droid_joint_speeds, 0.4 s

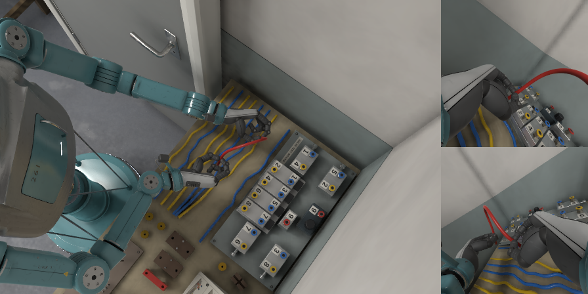R joints 48 11 -79 79 146 48 -12, 574 79 138, 52 80 -30, 84 -54 0, 0, tips 17 41 106, 18 57 108, 7 45 63. L joints 33 9 -21 63 7 -12 90, 691 140 128, 61 -73 -30, -77 -64 0, 0, tips 18 -41 105, 18 -57 108, 6 -45 63. Torso joints 361. Base. Camera 609 -228 1406, -3 26 -97, 100 8 -1

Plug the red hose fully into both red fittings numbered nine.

[0.00, 0.00, 0.00, 0.00, 0.00, 0.00, 0.00, 1.00, 0.000, 0.000, 0.000, 0.000, 0.000, 0.000, 0.000, 0.000, 0.000, 0.00, 0.00, 0.00, 0.00, 0.00, 0.00, 0.00, 1.00, 0.000, 0.000, 0.000, 0.000, 0.000, 0.000, 0.000, 0.000, 0.000, 0.000, 0.000, 0.000, 0.000]
